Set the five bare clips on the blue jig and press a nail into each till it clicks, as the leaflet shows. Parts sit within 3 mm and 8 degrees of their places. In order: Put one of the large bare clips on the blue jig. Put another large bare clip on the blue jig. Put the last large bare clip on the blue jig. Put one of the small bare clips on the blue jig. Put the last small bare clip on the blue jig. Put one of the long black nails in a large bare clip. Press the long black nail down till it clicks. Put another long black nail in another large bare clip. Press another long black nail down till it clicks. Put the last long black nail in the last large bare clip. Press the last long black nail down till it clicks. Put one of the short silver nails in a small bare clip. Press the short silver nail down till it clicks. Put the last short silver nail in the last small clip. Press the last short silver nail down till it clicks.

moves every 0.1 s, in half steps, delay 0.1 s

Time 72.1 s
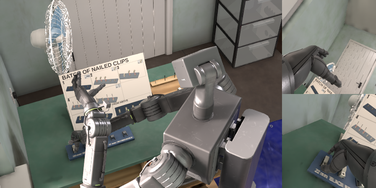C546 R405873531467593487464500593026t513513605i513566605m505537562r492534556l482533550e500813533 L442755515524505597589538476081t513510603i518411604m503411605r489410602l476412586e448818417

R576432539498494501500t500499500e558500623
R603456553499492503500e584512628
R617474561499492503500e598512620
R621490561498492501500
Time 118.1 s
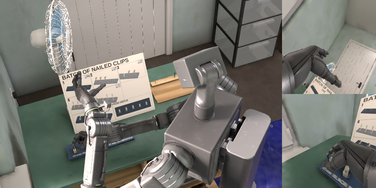C546 R409869525435565461437482575009t513524605i514555606m505537562r492534555l482533550e525835539 L442754515524505597589538476081t513510603i518411604m503411605r489410602l476412586e448818417

R503490501
R502482499i498499499
R502482499
R502486499
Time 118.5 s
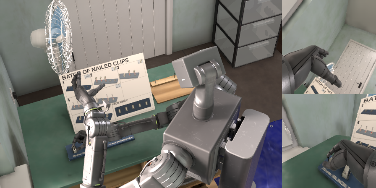C546 R409867525436566461437483576009t513524605i513554605m505537562r492534555l482533550e526835540 L441755516524505597589538475081t513510603i518411604m503411605r489410602l476412586e448818417

Ri500501500
hold
hold
R502488499
R507476501500502500500
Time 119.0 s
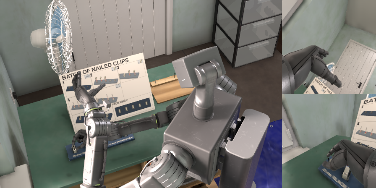C546 R409866525436566461437484576009t513524605i513554605m505537562r492534555l482533550e525834540 L442754515524505597589538476081t513510603i518411604m503411605r489410602l476412586e448817417

R530466516500506500500
R558468533499512498500e551512536
R587476551499516498500e577518542
R604486562497520499500e594520542
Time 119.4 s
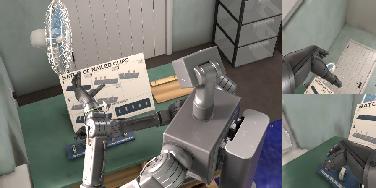C546 R413862527435566463439484578009t513524605i513554605m505537562r492534555l482533550e530835543 L442755515525505597589538475081t513510603i518411604m503411605r489410602l476412586e448818417

R614494569497522499500
R616498570497524499500
R618500569497524499500
R617500567497524499500e607502524
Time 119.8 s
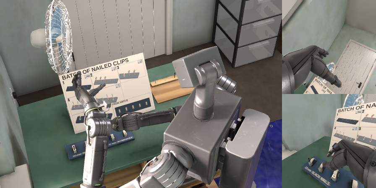C546 R434860540431566471451486586009t513524605i513554605m505537562r492534555l482533550e552839551 L442754516525505597589538475081t513510603i518411604m503411605r489410602l476412586e448818417

R617500567497526499500e606494522
R618500569497528499500e603488519
R616500570497528497500e603482515
R615500572497528497500e600476514
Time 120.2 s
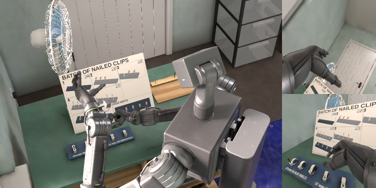C546 R452860551428567480463488592009t513524605i513554605m505537562r492534555l482533550e566838554 L442754516525505597589538475081t513510603i518411604m503411605r489410602l476412586e448818417

R613500573497530499500e596470513
R612500576497530499500
R611500578497530499500
R608500582497530499500
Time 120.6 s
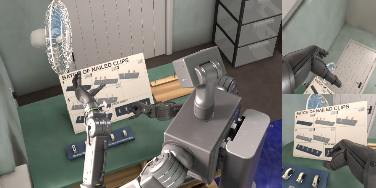C546 R472860565426567491479490597009t513524605i513554605m505537562r492534555l482533550e584833557 L442754516525505597589538475081t513510603i518411604m503411605r489410602l476412586e448818417

R604500583497530499500e576448513
R601500586497530499500e569444516
R597500592497530499500e561444517
R594500596497530499500e553446513
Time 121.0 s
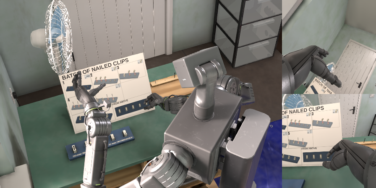C546 R491860580426568502496493600009t513524605i513554605m505537562r492534555l482533550e599824559 L442754516525505597589538475081t513510603i518411604m503411605r489410602l476412586e448817417

R590500600497530499500e544448513
R585498604497530499500e537452511
R578498609496530500500e527458513
R575500612496530500500e519464514
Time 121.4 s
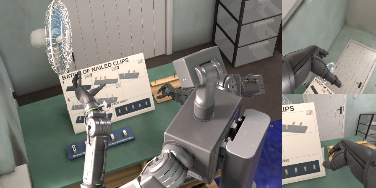C546 R506860598428568513514495599009t513524605i513554605m505537562r492534555l482533550e607814561 L442754516525505597589538475081t513510603i518411604m503411605r489410602l476412586e448817417

R570500616497530499500e510470515
R567500618498528501500e503474518
R565500618498526501500e497478520
R562504617498526501500e489486522
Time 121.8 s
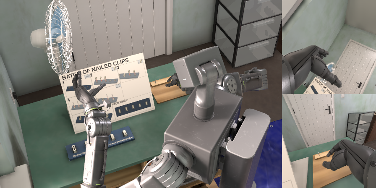C546 R519860618431569523530497595009t513524605i513554605m505537562r492534555l482533550e610808564 L442754516524505597589538475081t513510603i518411604m503411605r489410602l476412586e448817417

R557518615497526499500e478498522
R547534606497524499500e466516518
R529552579498520501500e458538508
R510564548500516500500e454554497
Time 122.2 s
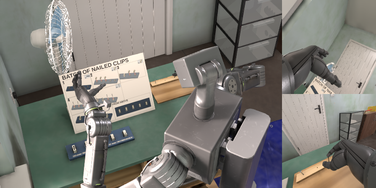C546 R528863639435569532543500590009t513524605i513554605m505537562r492534555l482533550e607807568 L442754516524505597589538475081t513510603i518411604m503411605r489410602l476412586e448818417

R496562523
R491550510
R493534503
R496522500500502500500
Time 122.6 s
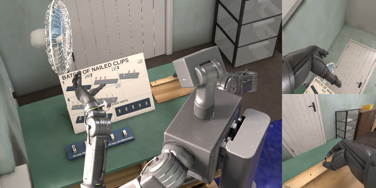C546 R529874646437569536549500587009t513524605i513554605m505537562r492534555l482533550e600815567 L442754516524505597589538475081t513510603i518411604m503411605r489410602l476412586e448818417

R497512499
R499504498
hold
hold
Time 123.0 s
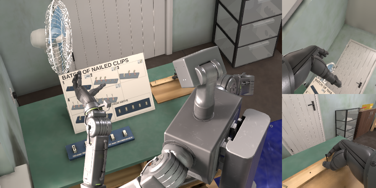C546 R528877646437569536550500587009t513524605i513554605m505537562r492534555l482533550e598818566 L442754516524505597589538475081t513510603i518411604m503411605r489410602l476412586e448818417

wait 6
R500496496
hold
hold
R501498497
hold
Rt500503500i500499500
Rt500505500i500496500
Rt500505500
Rt500505500i501496500
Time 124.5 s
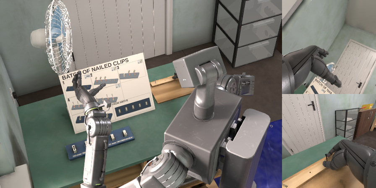C546 R528877646437569536550500587006t513526605i513553605m505537562r492534555l482533550e598818566 L442754516524505597589538475081t513510603i518411604m503411605r489410602l476412586e448818417

Rt500505500i501496500
Rt500505500i501496500
Rt500505500i500496500
Rt500505500i500496500
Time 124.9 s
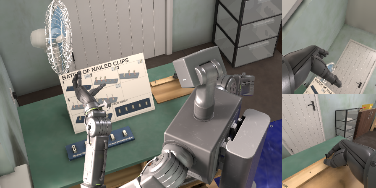C546 R528877646437569536550500587000t513532605i514548605m505537562r492534555l482533550e598818566 L442754516524505597589538475081t513510603i518411604m503411605r489410602l476412586e448818417

Rt500501499i500498500
Rt500501499i500499499
Rm500500499
Rr500500499l501500499
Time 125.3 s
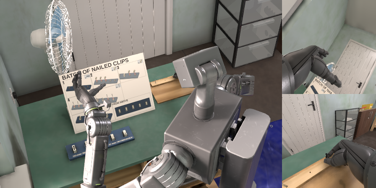C546 R528877646437569536550500587000t513533605i514547606m505537562r492534555l482533550e598818566 L442754516524505597589538475081t513510603i518411604m503411605r489410602l476412586e448818417

hold
hold
R501490497
R501480497
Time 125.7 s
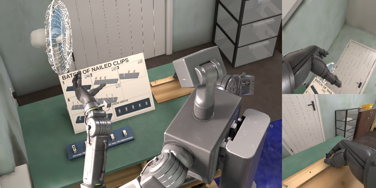C546 R528877646437569536550500587000t513533604i514547605m505537561r492534554l482533549e598818566 L442754516524505597589538475081t513510603i518411604m503411605r489410602l476412586e448818417

R499468498
R499458496500498500500
R499440486500494500500e527452519
R496430467500488500500e540438519
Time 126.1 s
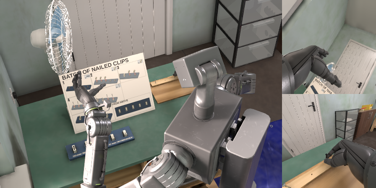C546 R528872646437569536550500587000t513533604i514547605m505537561r492534554l483533549e600816567 L442754516524505597589538475081t513510603i518411604m503411605r489410602l476412586e448818417

R484436433500482500500e543444506
R477454404500478500500e544462491
R470472383500474500500e539482478
R470486376500474500500e532496472
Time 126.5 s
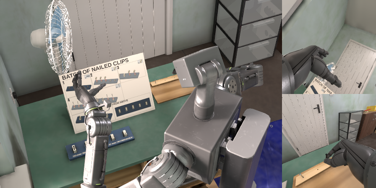C546 R526862636434569530542500591000t513533604i514547605m505537561r492534554l483533549e607806568 L442754516525505597589538475081t513510603i518411604m503411605r489410602l476412586e448818417

R464494377500472500500e524504473
R457498377500472500500e515508479
R448500381501470502500e503514486
R438498387499470503500
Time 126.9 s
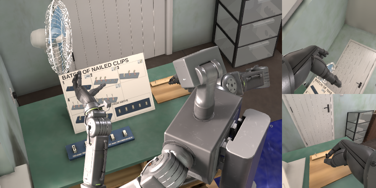C546 R520860615431570520527499596000t513533604i514547605m505537561r492534554l483533549e612806564 L442754516524505597589538475081t513510603i518411604m503411605r489410602l476412586e448818417

R427498393499470503500
R420498398498470501500e467536503
R412498404500468500500e455540507
R407498408500468500500e447544508
